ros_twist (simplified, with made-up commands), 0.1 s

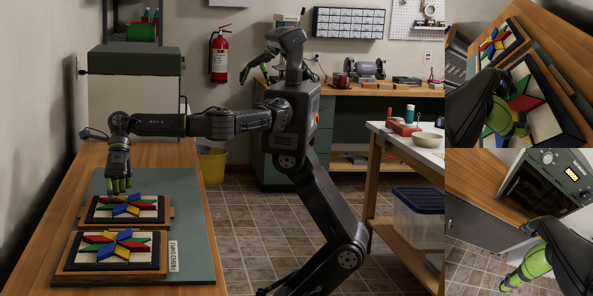R 250 -319 261, -1 0 -100, 97 26 -1, 96, tips 15 -12 123, 21 106 124, 4 106 125, -13 107 122, -28 104 102. L 373 748 51, 0 -1 -100, 41 -91 1, 23, tips 17 -21 107, 17 -73 107, 7 -45 63, -10 -42 56, -22 -41 51. Base. Camera -382 2106 615, 29 -92 -25, -95 -31 4

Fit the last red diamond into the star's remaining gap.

right_twist: {linear: {x: 0.004, y: 0.002, z: 0.000}, angular: {x: 0.00, y: 0.00, z: 0.00}}
right_gripper: {position: 0.096}
right_thumb: {thumb_x: 0.000, thumb_y: 0.000, thumb_z: 0.000}
right_index: {index_x: 0.000, index_y: 0.000, index_z: 0.000}
right_middle: {middle_x: 0.000, middle_y: 0.000, middle_z: 0.000}
right_ring: {ring_x: 0.000, ring_y: 0.000, ring_z: 0.000}
right_little: {little_x: 0.000, little_y: 0.000, little_z: 0.000}
left_twist: {linear: {x: -0.033, y: -0.062, z: 0.185}, angular: {x: -0.01, y: 0.00, z: -0.39}}
left_gripper: {position: 0.023}
left_thumb: {thumb_x: -0.010, thumb_y: -0.004, thumb_z: -0.004}
left_index: {index_x: 0.000, index_y: 0.000, index_z: 0.000}
left_middle: {middle_x: 0.000, middle_y: -0.003, middle_z: 0.019}
left_ring: {ring_x: 0.000, ring_y: 0.012, ring_z: 0.017}
left_little: {little_x: 0.005, little_y: 0.006, little_z: 0.017}
cmd_vel: {linear: {x: 0.000, y: 0.000}, angular: {z: 0.00}}
